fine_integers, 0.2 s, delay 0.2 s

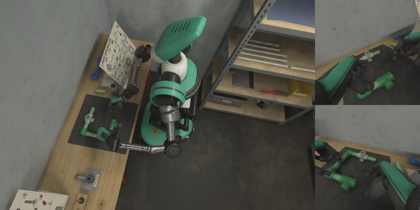R 375 230 76, 2 50 -86, 100 -5 -1, 28, tips 15 17 124, 15 77 126, 6 44 74, -10 40 66, -22 39 59. L 390 366 80, 4 -45 -89, -98 17 -13, 24, tips 15 -20 124, 15 -74 126, 6 -44 74, -10 -41 66, -21 -39 59. Base. Camera 76 706 1305, 2 -43 -90, -98 -17 7
37506,23024,7578,-19790,-18722,-5272,2802,1484,1725,12411,1495,7666,12557,639,4387,7389,-976,4017,6575,-2152,3923,5907,39041,36552,8038,17871,-21897,5571,2369,1486,-2014,12433,1537,-7415,12567,620,-4351,7404,-1017,-4071,6613,-2122,-3943,5925,0,0,0

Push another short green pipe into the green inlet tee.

37516,22545,8124,-19788,-18734,-5251,2795,1495,1708,12412,1497,7666,12555,639,4387,7336,-978,4026,6594,-2131,3922,5910,41215,33483,9645,16455,-21731,5416,2362,1519,-2004,12433,1532,-7405,12564,618,-4358,7423,-1022,-4073,6576,-2085,-3948,5928,1,-11,0
